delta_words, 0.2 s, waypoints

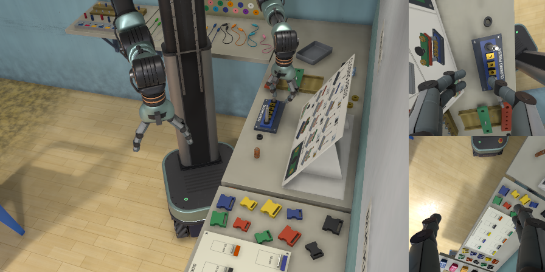R -174 780 828, 0 100 0, 98 0 20, 126, tips 0 -75 146, 12 74 147, -12 74 147. L 220 972 1252, 0 100 0, -83 0 56, 39, tips 0 29 146, 12 -28 147, -12 -27 147. Base. Camera 1102, -5 68 73, 100 8 0

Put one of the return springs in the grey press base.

R right 0 tipaway 0t500500500i500500500m500500500 L right 21 down 6 away 11 ccw 2 open 1t500501500i500500501m500499500 B500500500
